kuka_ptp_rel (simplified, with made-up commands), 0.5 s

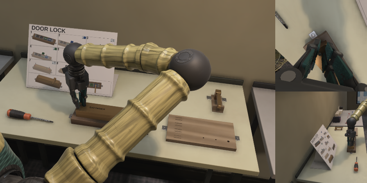R joints 123 36 62 119 -70 -71 27, 614 -67 87, 1 1 -100, 73 -69 0, 16. Torso joints 520. Base. Camera -261 -536 910, 76 19 -62, 28 -96 5

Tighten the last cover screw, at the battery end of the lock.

PTP_REL {A1 -4.84, A2 1.84, A3 6.00, A4 0.83, A5 -1.99, A6 -4.38, A7 -54.89}
